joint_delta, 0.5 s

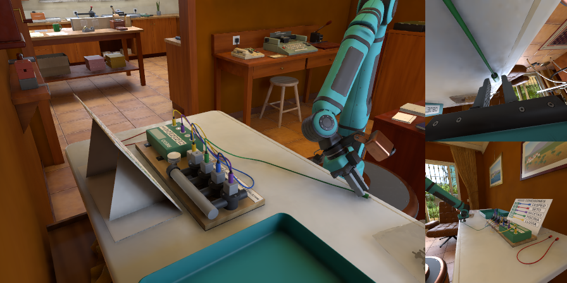R joints -37 -2 131 53 61 -118, 362 420 23, -38 59 -72, -84 -55 0, 24. Camera 980 999 558, -24 -86 -46, -96 27 -1

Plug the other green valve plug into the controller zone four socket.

R500507502502499491476
